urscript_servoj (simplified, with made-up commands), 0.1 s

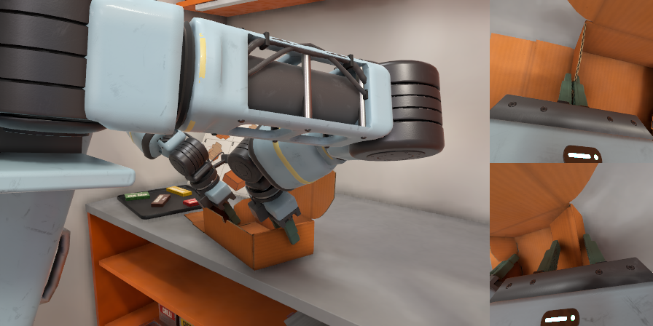R joints 104 24 -106 103 43 -67 110, 545 -56 61, 54 8 -84, -21 -95 -23, 46. L joints 112 32 -123 98 44 -44 81, 583 150 24, 54 -13 -83, -24 -97 0, 3. Torso joints 444. Base. Camera -48 -559 361, 67 71 -20, 73 -69 -1
right: servoj([1.8208, 0.4131, -1.8446, 1.7997, 0.7588, -1.1724, 1.9251])
right: rq_move(149)
left: servoj([1.9586, 0.5558, -2.1420, 1.7164, 0.7683, -0.7674, 1.4114])
left: rq_move(249)
set_torso([0.444])
set_base([0.000, 0.000, 0.0000])

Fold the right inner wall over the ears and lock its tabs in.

right: servoj([1.8034, 0.3522, -1.8950, 1.7746, 0.6836, -1.2594, 1.9574])
right: rq_move(175)
left: servoj([1.9461, 0.5596, -2.1366, 1.7185, 0.7308, -0.7619, 1.4300])
left: rq_move(255)
set_torso([0.443])
set_base([0.000, 0.000, 0.0002])
